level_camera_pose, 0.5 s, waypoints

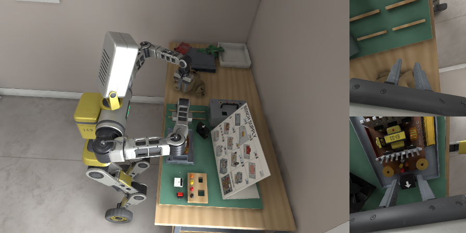R 96 1112 848, 0 100 0, -100 0 3, 42. L 103 1024 1100, -1 100 0, -87 0 49, 28. Base. Camera 1988, 4 76 64, 100 -5 0
R524778462500600500400500503042 L526756525499600500413500549028 B500500500

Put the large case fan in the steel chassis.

R524772461 L526756524499600500412500548028
